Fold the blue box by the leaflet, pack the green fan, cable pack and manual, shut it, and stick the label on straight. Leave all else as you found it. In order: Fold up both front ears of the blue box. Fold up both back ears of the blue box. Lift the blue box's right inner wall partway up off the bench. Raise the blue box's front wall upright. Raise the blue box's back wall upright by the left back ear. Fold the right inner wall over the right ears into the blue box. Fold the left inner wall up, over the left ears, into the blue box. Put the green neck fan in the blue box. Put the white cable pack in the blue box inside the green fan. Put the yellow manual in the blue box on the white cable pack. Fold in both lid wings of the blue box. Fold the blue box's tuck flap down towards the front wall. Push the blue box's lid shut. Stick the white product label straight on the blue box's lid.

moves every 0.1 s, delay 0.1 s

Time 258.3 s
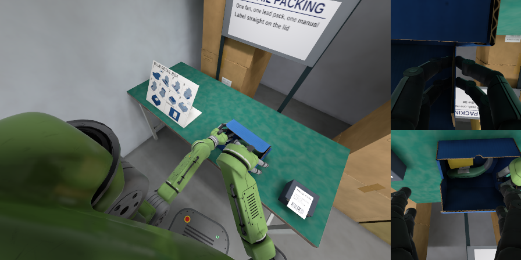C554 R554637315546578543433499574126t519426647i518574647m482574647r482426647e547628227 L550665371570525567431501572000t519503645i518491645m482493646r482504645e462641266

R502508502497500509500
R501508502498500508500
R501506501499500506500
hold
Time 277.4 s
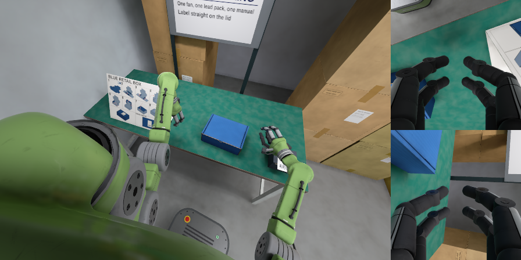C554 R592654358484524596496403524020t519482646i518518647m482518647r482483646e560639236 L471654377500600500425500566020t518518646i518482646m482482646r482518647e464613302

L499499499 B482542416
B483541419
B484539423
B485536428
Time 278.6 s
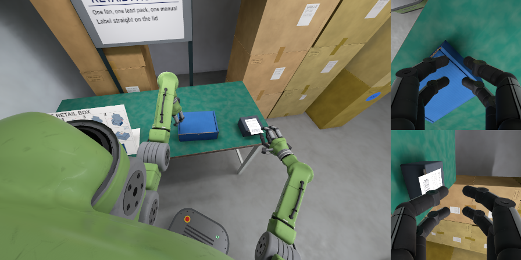C554 R593654358484524596496403524020t519482646i518518647m482518647r482483646e559639235 L472654377500600500425500566020t518518646i518482646m482482646r482518647e465613304

hold
hold
hold
hold
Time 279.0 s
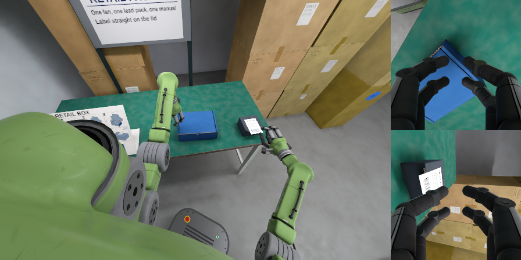C554 R592654358484524596496403524020t519482646i518518647m482518647r482483646e558639234 L471654377500600500425500566020t518518646i518482646m482482646r482518647e464613303

hold
hold
hold
hold
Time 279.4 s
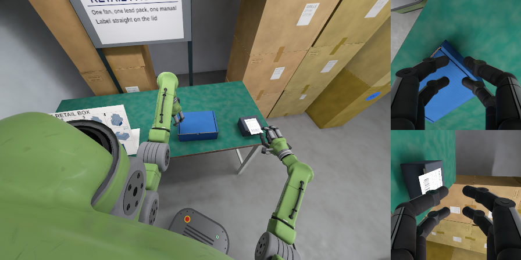C554 R592654358484524596496403524020t519482646i518518647m482518647r482483646e559639234 L471654377500600500425500566020t518518646i518482646m482482646r482518647e464613303

R501510501
R501522504
R502533506
R503539508
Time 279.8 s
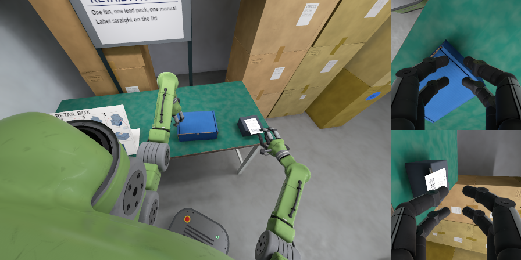C554 R593658359484524596496403524020t519482646i518518647m482518647r482483646e559639235 L471654377500600500425500566020t518518646i518482646m482482646r482518647e464613303

R502537509
R501530510
R499518512
R498509514
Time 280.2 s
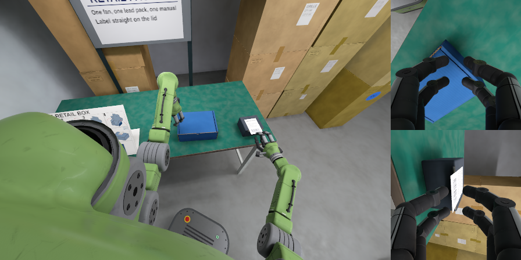C554 R593673363483524596496403524020t519482646i518518647m482518647r482483646e562640240 L471654377500600500425500566020t518518646i518482646m482482646r482518647e464613303

R497503515
R497502514
R498500509
hold
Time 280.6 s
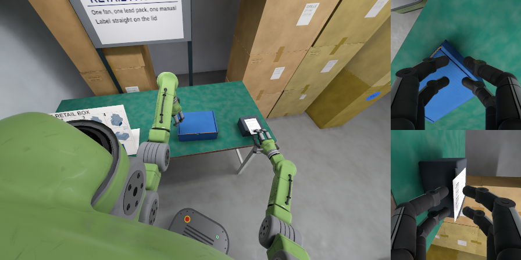C554 R592676370484524596496403524020t519482646i518518647m482518647r482483646e564639246 L471654377500600500425500566020t518518646i518482646m482482646r482518647e464613303

R500499499
hold
hold
hold
hold
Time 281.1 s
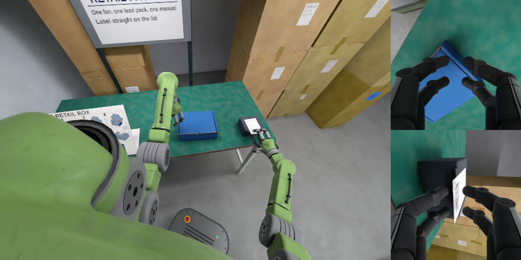C554 R592676370484524596496403524020t519482646i518518647m482518647r482483646e565638247 L471654377500600500425500566020t518518646i518482646m482482646r482518647e464613303

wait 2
Rt500505500i500495500m500495500r500504500
hold
Ri500495500m500495500r500504500
Rt500505500i500495500m500495500r500504500
Rt500505500i500495500m500495500r500504500
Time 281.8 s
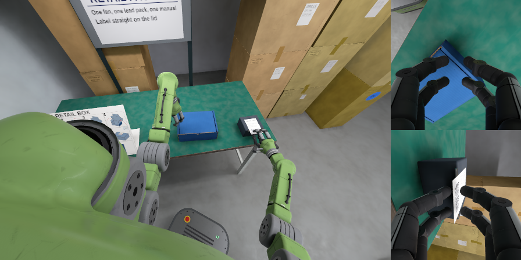C554 R592676370484524596496403524012t519486646i518514647m482514647r482485646e565638247 L471654377500600500425500566020t518518646i518482646m482482646r482518647e464613303

Ri500495500m500495500r500504500
Rt500505500i500495500m500495500r500505500
Rt500505500i500495500m500495500r500504500
Ri500496500m500496500r500505500
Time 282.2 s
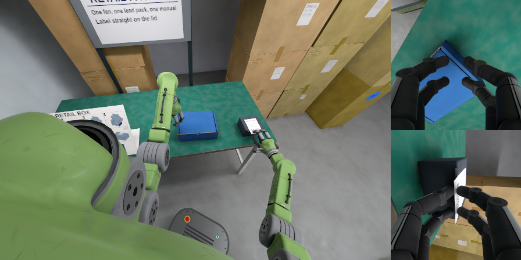C554 R592676370484524596496403524002t519491646i518509647m482509647r482490646e565638247 L471654377500600500425500566020t518518646i518482646m482482646r482518647e464613303

Rt500501500i500498499m500498499r500501500
R500499500t500503498i500494497m500494497r500505498
hold
Rr500504498
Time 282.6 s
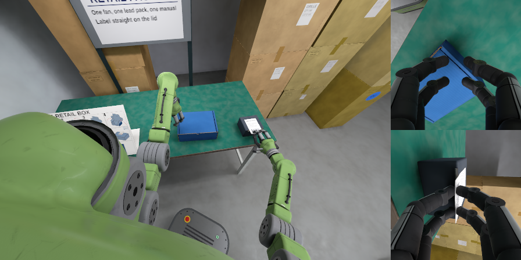C554 R592676370484524596496403524000t519493647i518508647m482507647r482492647e565638247 L471654377500600500425500566020t518518646i518482646m482482646r482518647e464613303

hold
hold
hold
R500493498
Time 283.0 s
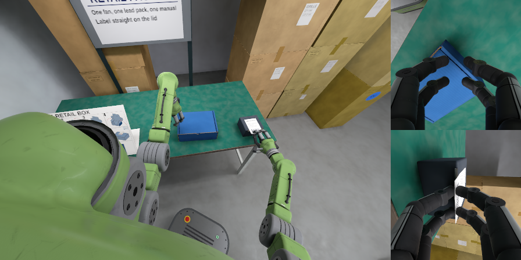C554 R592676370484524596496403524000t519493647i518507647m482506647r482493646e565638247 L471654377500600500425500566020t518518646i518482646m482482646r482518647e464613303

R500486498
R500476496
R497468494499500500500
R481464497495500499500
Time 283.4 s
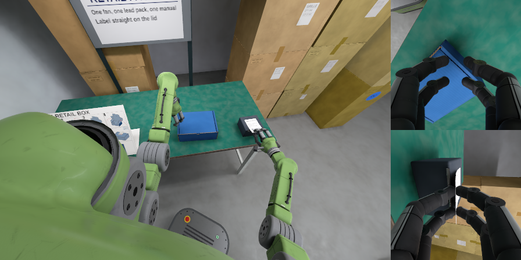C554 R592673370484525596496403524000t519493646i518507647m482506647r482493646e564638245 L471654377500600500425500566020t518518646i518482646m482482646r482518647e464613303

R463467501491501499500
R451472505489502498500
R447477507487502498500
R446481507488502498500
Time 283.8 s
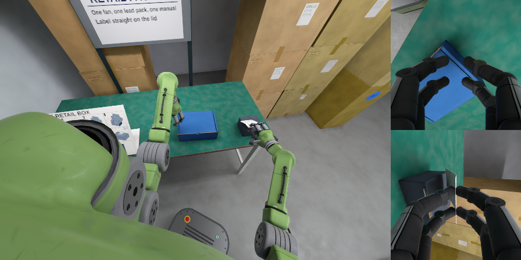C554 R583659370485533593495406533000t519493646i518507647m482506647r482493646e558636241 L471654377500600500425500566020t518518646i518482646m482482646r482518647e464613303

R446484507490502499500
R445488507492501499500
R444491507495502500500
R444496506499502500500
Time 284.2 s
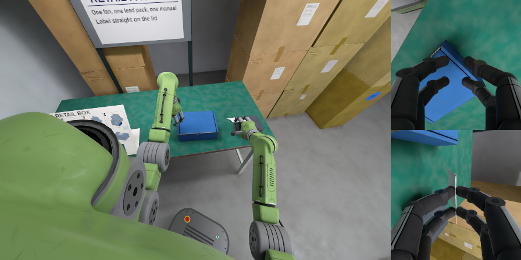C554 R557652374489549587493413548000t519493646i518507647m482506647r482493646e553632244 L471654377500600500425500566020t518518646i518482646m482482646r482518647e464613303

R444499506503502500500
R444504506507501501500
R444507506511501501500
R445510506513502502500
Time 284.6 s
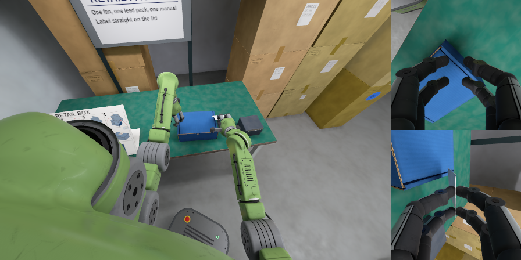C554 R537651377492548587495412547000t519493646i518507647m482506647r482493646e547632245 L471654377500600500425500566020t518518646i518482646m482482646r482518647e464613303

R446511505514502502500
R452510504513501501500
R461508503510500501500
R478503501506500501500
